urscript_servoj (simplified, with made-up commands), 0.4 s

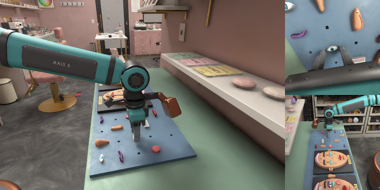R joints -7 17 90 0 73 -2, 811 89 35, 0 0 -100, -15 99 0, 42. Camera 802 -376 418, 7 90 -43, 100 -8 -1
servoj([-0.1188, 0.2918, 1.5693, -0.0030, 1.2780, -0.0273])
rq_move(157)

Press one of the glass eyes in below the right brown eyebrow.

servoj([-0.1180, 0.2944, 1.5813, -0.0030, 1.2633, -0.0280])
